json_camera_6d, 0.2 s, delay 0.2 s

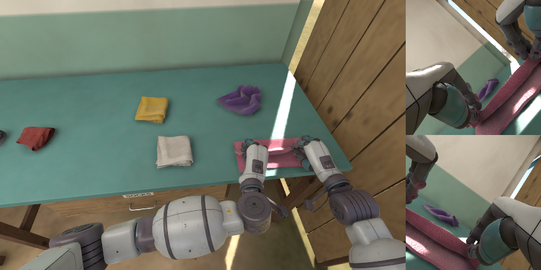R 343 51 727, -7 -13 99, -13 -98 -14, 0, tips 21 47 153, 29 66 155, 6 64 155. L 162 63 716, -7 -12 99, -22 97 11, 0, tips 21 -48 154, 32 -66 156, 5 -64 155. Base. Head -6 52. Camera 1450, 0 -62 -78
{"right": {"position": [0.343, 0.051, 0.727], "rotation": [-0.990, 0.133, -0.054, -0.125, -0.983, -0.136], "gripper": 0.000, "thumb": [0.021, 0.047, 0.153], "index": [0.029, 0.066, 0.155], "middle": [0.006, 0.064, 0.155]}, "left": {"position": [0.162, 0.063, 0.716], "rotation": [0.973, 0.211, 0.095, -0.221, 0.969, 0.107], "gripper": 0.000, "thumb": [0.021, -0.048, 0.154], "index": [0.032, -0.066, 0.156], "middle": [0.005, -0.064, 0.155]}, "base": [0.000, 0.000, 0.000], "head": [-0.101, 0.901]}

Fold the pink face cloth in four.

{"right": {"position": [0.344, 0.053, 0.722], "rotation": [-0.990, 0.134, -0.054, -0.125, -0.983, -0.136], "gripper": 0.002, "thumb": [0.022, 0.042, 0.152], "index": [0.029, 0.078, 0.157], "middle": [0.006, 0.077, 0.155]}, "left": {"position": [0.163, 0.065, 0.712], "rotation": [0.973, 0.211, 0.095, -0.221, 0.970, 0.106], "gripper": 0.001, "thumb": [0.022, -0.043, 0.153], "index": [0.029, -0.077, 0.157], "middle": [0.006, -0.077, 0.155]}, "base": [0.000, 0.000, 0.000], "head": [-0.100, 0.900]}
